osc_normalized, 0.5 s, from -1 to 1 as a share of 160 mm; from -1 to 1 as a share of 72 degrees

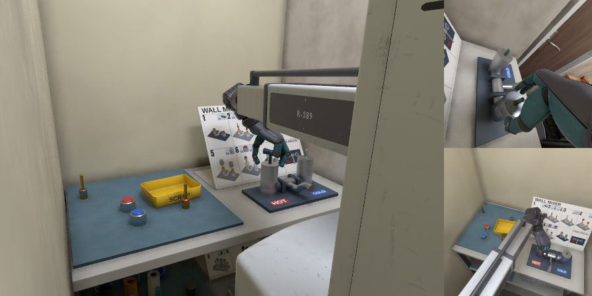R 641 -167 121, 0 0 -100, -57 -82 0, 62, tips 15 9 122, 24 85 123, 6 86 123, -8 31 78, -18 32 70. Base. Camera -147 353 433, 88 -39 -28, -40 -92 2

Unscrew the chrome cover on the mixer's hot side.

[0.001, 0.001, -0.118, 0.000, 0.000, 0.000, -0.18, 0.001, 0.004, 0.003, 0.000, -0.001, 0.000, 0.000, -0.008, 0.003, -0.006, 0.002, 0.006, -0.004, 0.004, 0.007, 0.000, 0.000, 0.000]
